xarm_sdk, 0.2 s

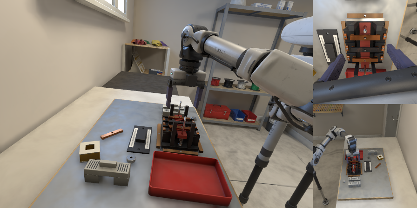R 614 -1 156, 0 0 -100, -97 -24 0, 95. Base. Camera 706 539 364, 0 -93 -38, -99 -5 10
arm.set_servo_cartesian([613.9, -0.8, 156.4, 180.0, 0.0, -76.2])
arm.set_gripper_position(737)
base.move(0.0, 0.0, 0.0)

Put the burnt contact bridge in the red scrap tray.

arm.set_servo_cartesian([612.9, 16.0, 136.5, 180.1, -0.1, -86.5])
